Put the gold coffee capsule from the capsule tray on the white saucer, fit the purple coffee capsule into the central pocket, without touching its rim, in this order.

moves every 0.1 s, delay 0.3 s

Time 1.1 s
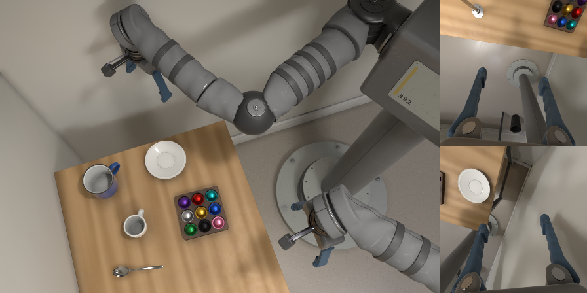C569 R452761397500600500425500566124e520709349 L554752290500600500469500595124e630692253

hold
Re501489498
Re501472497
Re502456497
Re502447500
Re503444504
Re502444508
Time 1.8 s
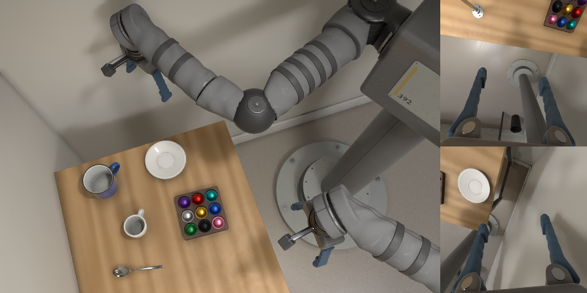C569 R452762397500600500425500566124e520702349 L554752290500600500469500595124e630692253

Re502445513
Re501446518
Re500448523
Re500450528
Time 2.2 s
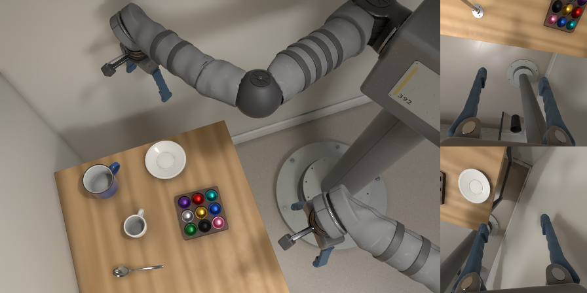C569 R452762397500600500425500566124e520683351 L554752290500600500469500595124e630692253

R500499499500500500460e500454530
R503501491500499500460e504466519
R508503481500498500460e509481502
R516506465501497500500e518494482
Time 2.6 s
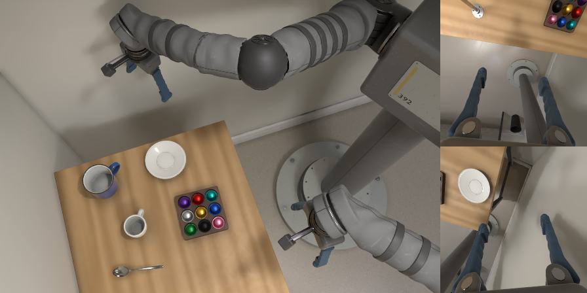C569 R452762397500600500425500566124e520666360 L554752290500600500469500595124e630692253

R522509451500497500500e525500469
R526511443500497500460e530504463
R528512439500496500460e533506463
R528512438500496500460e534507464
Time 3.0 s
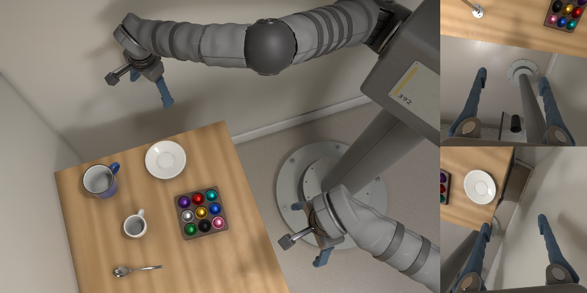C569 R456763387500600500423500564087e525661357 L554752290500600500469500595124e630692253

R528512438500496499473e534509467
R528512438500497499500e534510469
R528513438500497499500e534511471
R528513438500497500500e534512473
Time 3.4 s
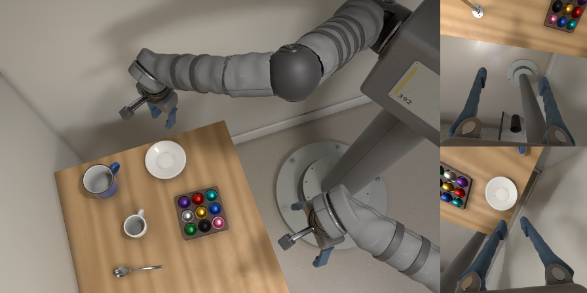C569 R465767366499600500421499561030e537664344 L554752290500600500469500595124e630692253

R528513438499497500500e531509478
R527516439499497500500e529511480
R527521440499496500500e526516481
R526528443500496499500e521519483
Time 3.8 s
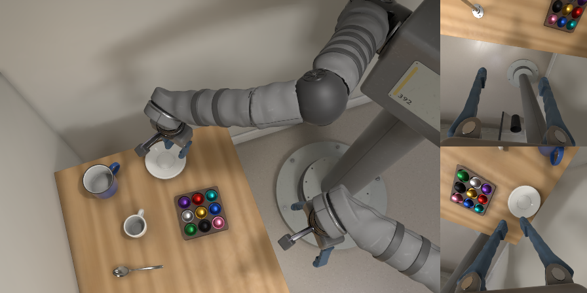C569 R476772343500600500418499558030e548668335 L554752289500600500469500595124e630692253

R525533445500496500500e512515489
R521534453500497500500e505512494
R517531461499497500500e501511496
R512523473499497500500e500510496
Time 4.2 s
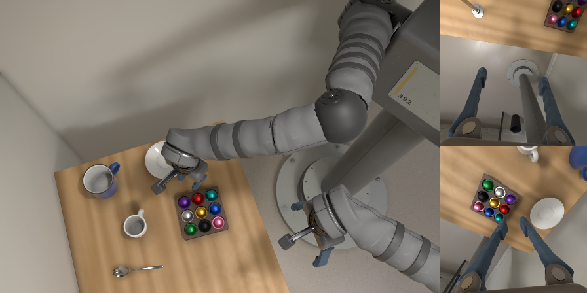C569 R483780326500600501416500554030e556673329 L554752289500600500469500595124e630692253

R508516482499497500500
R505509490
hold
hold
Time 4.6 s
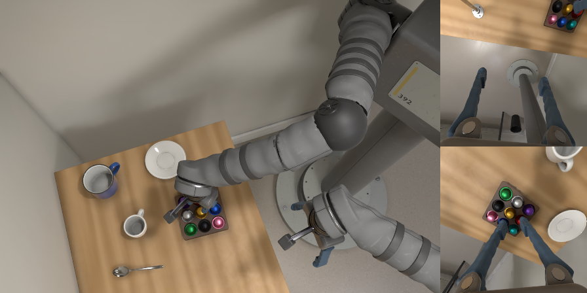C569 R488789315500600501414500551030e556677328 L554752290500600500469500595124e630692253

R500500500500499500500
hold
hold
hold
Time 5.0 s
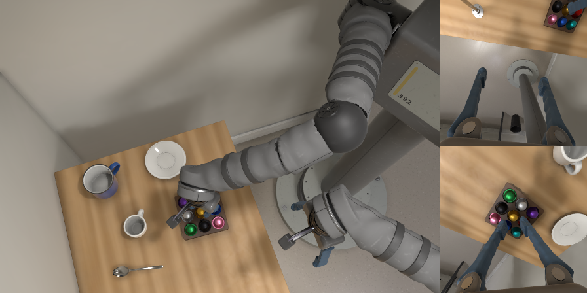C569 R489790314500600500414500550030e557677327 L554752290500600500469500595124e630692253

R499512499
R499523498
R499529499
R500526499
R500518500
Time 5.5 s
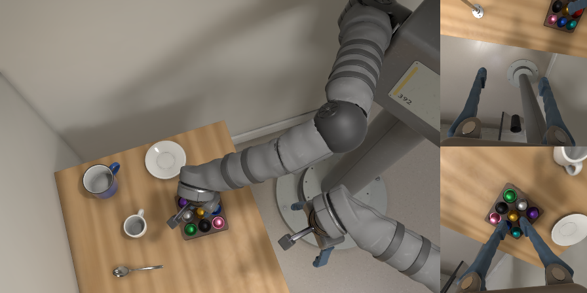C569 R489791314500600500413500550030e556680327 L555752290500600500469500595124e630692253

R500512500
hold
R500503500
hold
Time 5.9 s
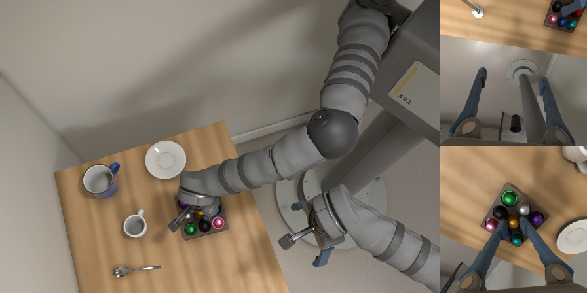C569 R489800313500600500413500550030e554685326 L554752290500600500469500595124e630692253

R500501500500500500490
R500500500
hold
hold
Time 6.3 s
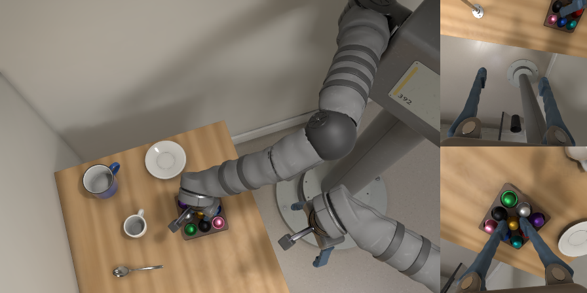C569 R489801313500600500413500550030e554685326 L554752290500600500469500595124e630692253

hold
hold
hold
hold
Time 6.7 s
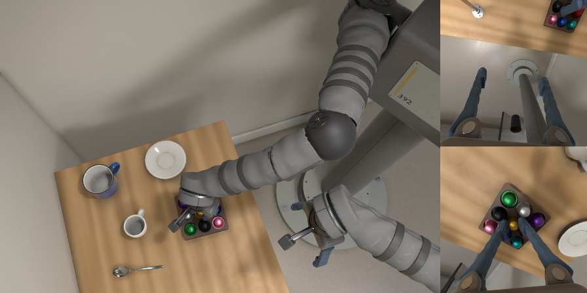C569 R489801313500600500413500550024e554685326 L554752290500600500469500595124e630692253

R500494500
R500488500
R500478501e503483503
R498472504
R488472517
R478477532
R469486545e471485518
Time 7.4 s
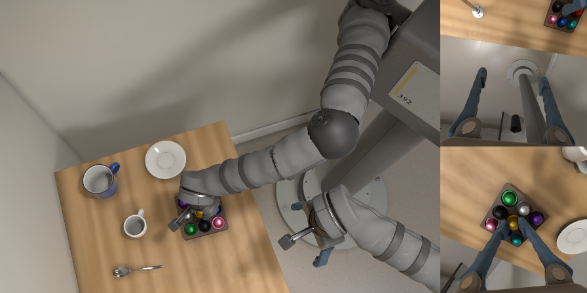C569 R488795314500600500413500550024e555681327 L554752290500600500469500595124e630692253

R465493551e464489522
R463498554e462494523
R463500554e467503519
R463500555e470511515
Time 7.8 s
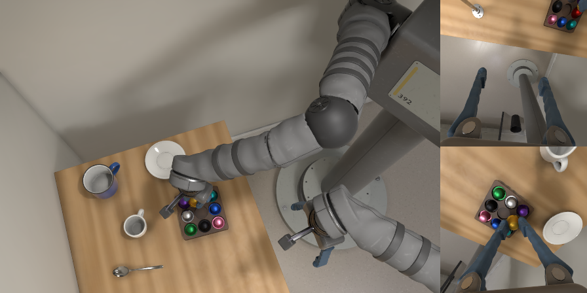C569 R481789324500600500413500550024e547675332 L554752290500600500469500595124e630692253

R464501553e472516514
R469507545e476521511
R477515534e481524507
R487519520e488523503
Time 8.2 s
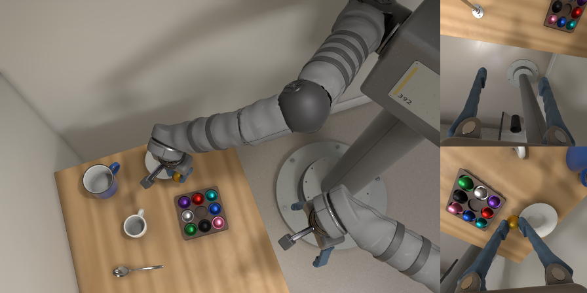C569 R467789344501600500413500550024e536677338 L554752290500600500469500595124e630692253

R493519509
R498515503
R499510501
R500505500
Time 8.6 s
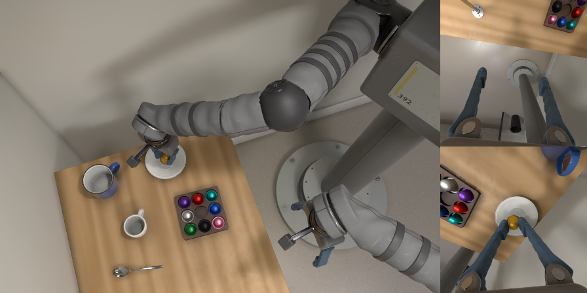C569 R461793353501600500413500550024e531685340 L554752290500600500469500595124e630692253

hold
hold
hold
R500505501
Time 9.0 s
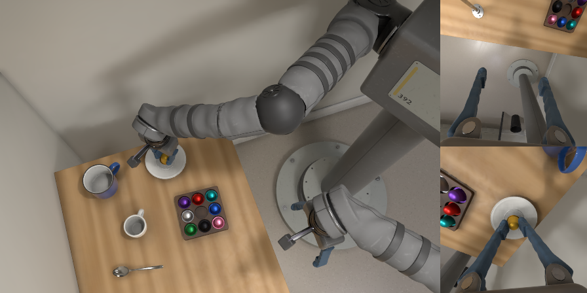C569 R461797354500600500413500550024e530687340 L554752290500600500469500595124e630692253

R500509501e500511498
R500511501e501515497
R500509500e502514496
R500505500e502509497
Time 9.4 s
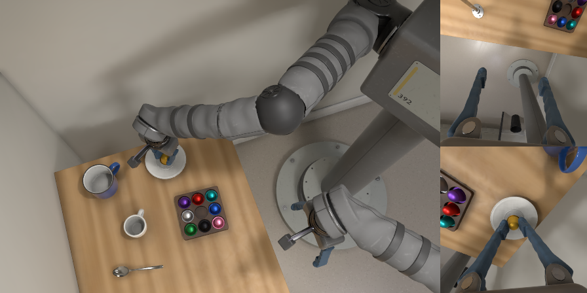C569 R461798354500600500413500550024e530688340 L554752290500600500469500595124e630692253

hold
hold
hold
R500501500500500500510
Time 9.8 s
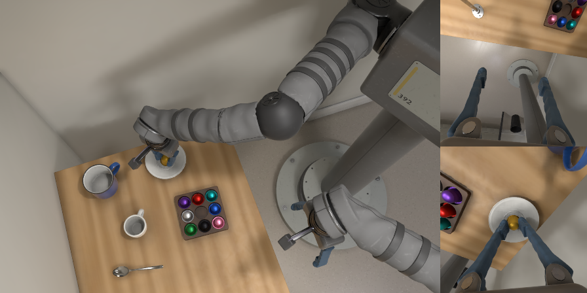C569 R461800354500600500413500550024e531692339 L554752290500600500469500595124e630692253

R500501500500500500507
hold
R500500500
hold
hold
